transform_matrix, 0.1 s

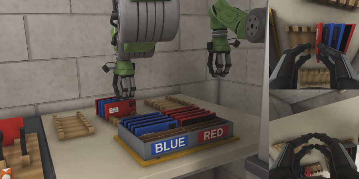R 472 -334 171, 0 0 -100, -98 22 0, 0, tips 18 -9 144, 18 5 145, -18 7 144, -18 -7 144. L 601 47 104, 10 1 -99, 99 10 10, 15, tips 18 16 146, 18 -16 146, -18 -16 146, -18 16 146. Base. Camera -270 391 317, 89 -40 -20, -42 -91 -4
right matrix: -0.219 -0.976 -0.001 0.472 -0.976 0.219 0.002 -0.334 -0.001 0.002 -1.000 0.171; gripper: 0.000; thumb: 0.018 -0.009 0.144; index: 0.018 0.005 0.145; middle: -0.018 0.007 0.144; ring: -0.018 -0.007 0.144
left matrix: -0.102 0.990 0.100 0.601 0.995 0.102 0.009 0.047 -0.001 0.101 -0.995 0.104; gripper: 0.015; thumb: 0.018 0.016 0.146; index: 0.018 -0.016 0.146; middle: -0.018 -0.016 0.146; ring: -0.018 0.016 0.146
base: 0.000 0.000 0.000

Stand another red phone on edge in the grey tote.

right matrix: -0.219 -0.976 -0.001 0.472 -0.976 0.219 0.003 -0.334 -0.002 0.002 -1.000 0.171; thumb: 0.018 -0.006 0.143; index: 0.018 0.001 0.142; middle: -0.018 0.002 0.142; ring: -0.018 -0.003 0.142
left matrix: -0.104 0.988 0.112 0.618 0.995 0.103 0.010 0.054 -0.001 0.112 -0.994 0.102; thumb: 0.018 0.015 0.147; middle: -0.018 -0.016 0.147; ring: -0.018 0.015 0.147
